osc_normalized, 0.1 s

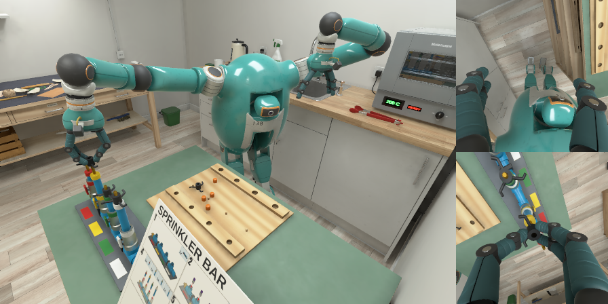R 403 -697 258, -1 -13 -99, -1 -99 13, 10, tips 0 -14 145, 12 13 146, -12 14 146. L 325 97 330, 0 0 -100, 0 -100 0, 126, tips 0 75 145, 12 -74 147, -12 -74 147. Base. Camera 1057 -547 635, -79 31 -53, 36 93 2

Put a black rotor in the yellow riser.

[0.001, 0.001, -0.019, 0.000, 0.000, 0.000, 1.00, 0.000, 0.000, 0.000, 0.000, 0.000, 0.000, 0.000, 0.000, 0.000, 0.000, 0.000, 0.000, 0.000, 0.000, 0.000, -1.00, 0.000, 0.000, 0.000, 0.000, 0.000, 0.000, 0.000, 0.000, 0.000, 0.000, 0.000, 0.000]
